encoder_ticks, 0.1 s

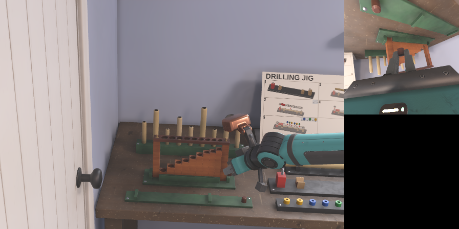R joints 22 -15 127 -30 23 38, 579 -258 108, 59 -45 -67, 61 79 0, 15. Camera 376 1211 1008, 23 -87 -44, -96 -28 3
2300,1880,3496,1709,2312,2481,15

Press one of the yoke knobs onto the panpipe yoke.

2355,1878,3432,1908,2341,2233,0
